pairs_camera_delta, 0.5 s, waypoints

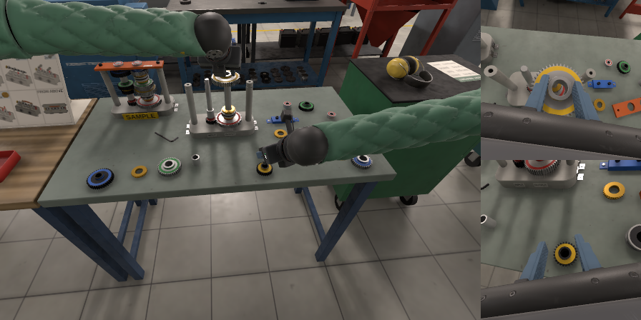R 83 -24 705, -30 3 95, 90 -30 30, 44. L -46 -273 715, 8 -1 100, 99 8 -8, 37. Base. Head -6 45. Camera 576, 0 -69 -72

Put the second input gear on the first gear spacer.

R: position x=+0 y=+0 z=+0 rotation rx=-0.1 ry=+0.1 rz=+0.0 | L: position x=+1 y=-33 z=+33 rotation rx=+0.6 ry=-1.2 rz=-1.0 grip=-10 | base forward=+0 left=+0 turn_left=+0.0
